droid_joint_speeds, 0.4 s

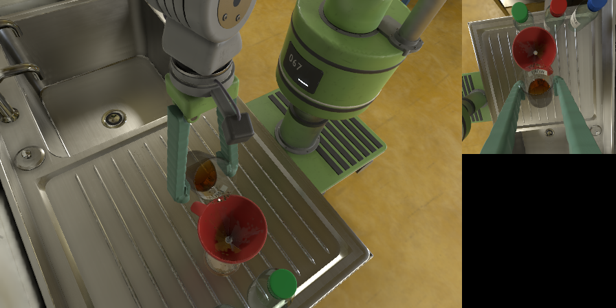R joints -18 36 83 4 61 -74, 668 220 1133, 0 7 -100, 100 0 0, 70. Torso joints 99. Camera 806 417 1602, -37 -38 -85, -82 56 11

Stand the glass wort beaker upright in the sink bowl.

[0.27, -0.14, 0.19, 0.32, -0.10, -0.35, 0.58, 0.000]
